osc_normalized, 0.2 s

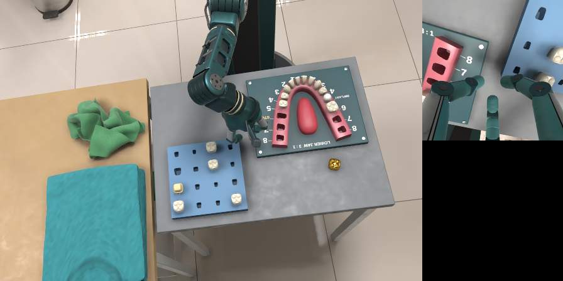R 436 14 83, -1 1 -100, -12 -99 -1, 29, tips 0 -23 153, 19 11 152, -20 12 153. Base. Camera 868 64 1110, -36 -13 -92, -3 99 -12

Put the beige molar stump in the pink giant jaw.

[0.224, -0.273, -0.001, 0.001, 0.005, -0.329, 0.61, 0.000, 0.000, 0.000, 0.000, 0.000, 0.000, 0.000, 0.000, 0.000, 0.000, 0.000, 0.000]
